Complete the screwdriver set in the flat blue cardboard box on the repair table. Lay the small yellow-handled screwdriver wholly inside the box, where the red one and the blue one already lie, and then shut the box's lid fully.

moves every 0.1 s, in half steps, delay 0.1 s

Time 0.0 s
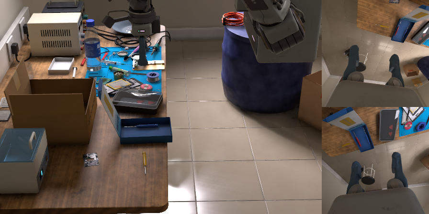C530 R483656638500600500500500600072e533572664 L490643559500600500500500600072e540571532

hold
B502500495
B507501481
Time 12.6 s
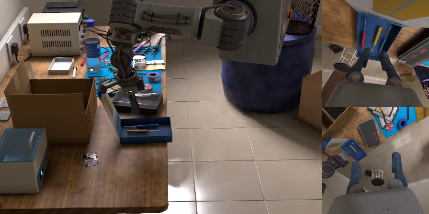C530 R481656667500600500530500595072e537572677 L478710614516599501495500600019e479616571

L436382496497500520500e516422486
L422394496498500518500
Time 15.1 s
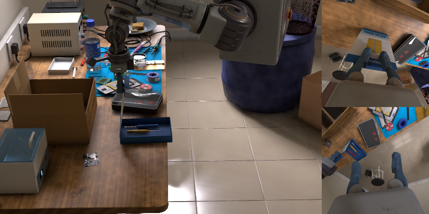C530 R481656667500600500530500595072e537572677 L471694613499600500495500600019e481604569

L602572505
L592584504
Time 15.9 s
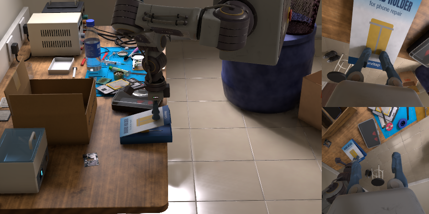C530 R481656667500600500530500595072e537572677 L496720615500600500495500600019e481623579

L504534500
L500524498
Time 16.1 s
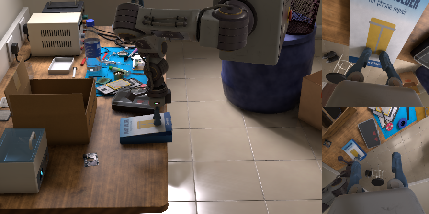C530 R481656667500600500530500595072e537572677 L496725615500600500495500600019e481626580

L500514500
hold
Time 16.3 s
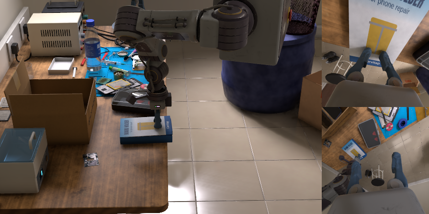C530 R481656667500600500530500595072e537572677 L496727615500600500495500600019e482628580

hold
hold
L500486500500500500540e496496490
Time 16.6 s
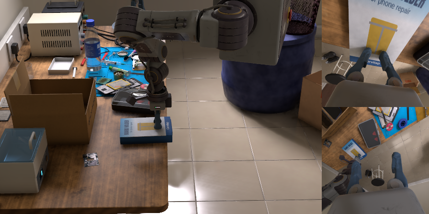C530 R481656667500600500530500595072e537572677 L496728615500600500495500600019e482628580

L500464500500500500540
L502432500500500496540
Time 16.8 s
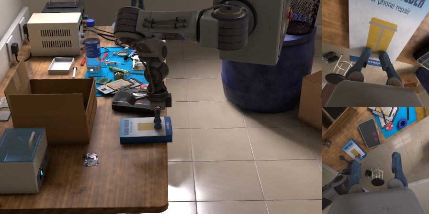C530 R481656668500600500530500595072e537572677 L497727615500600500495500600019e482628580

L504408500500500494540
L510394500500500488540
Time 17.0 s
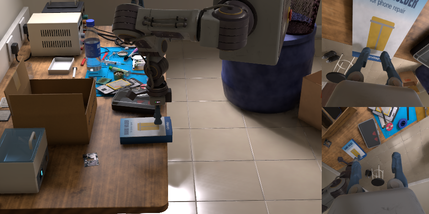C530 R481656667500600500530500595072e537572677 L497721615501600500495500600027e481625578

L514390500500500482540
L514406500500500482500
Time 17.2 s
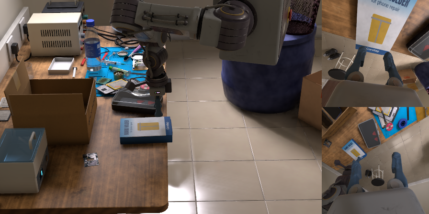C530 R481656668500600500530500595072e537572677 L498712615504600501495499600045e480619576

L512428500500500486500
L508456500498500490500
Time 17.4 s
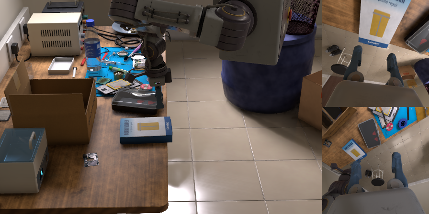C530 R481656667500600500530500595072e537572677 L499705615509600501495499600063e480613573

hold
L502490500
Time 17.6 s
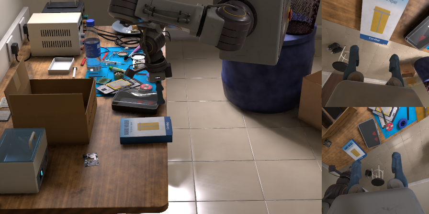C530 R481656667500600500530500595072e537572677 L499701615511599501495500600072e480610572

hold
hold
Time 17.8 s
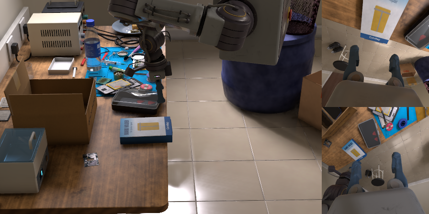C530 R481656667500600500530500595072e537572677 L499701615512599500495500600072e480610571

hold
hold
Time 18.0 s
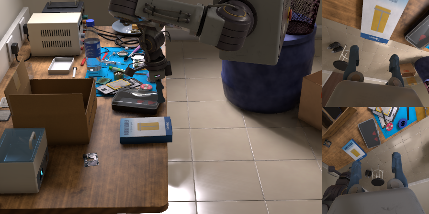C530 R481656667500600500530500595072e537572677 L499701615512599500495500600072e480610571

hold
hold
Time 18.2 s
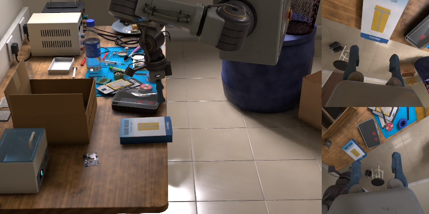C530 R481656667500600500530500595072e537572677 L499701615512599500495500600072e480610571

hold
hold
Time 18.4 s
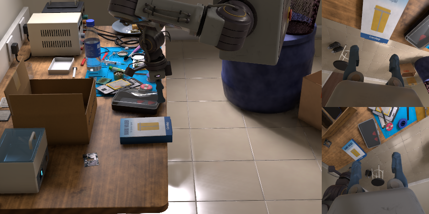C530 R481656667500600500530500595072e537572677 L499701615512599500495500600072e480610571

hold
hold
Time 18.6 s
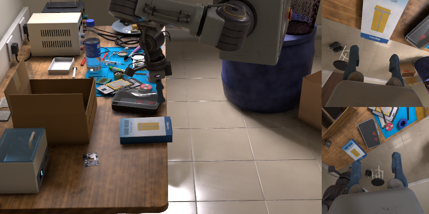C530 R481656667500600500530500595072e537572677 L499701615512599500495500600072e480610571

done
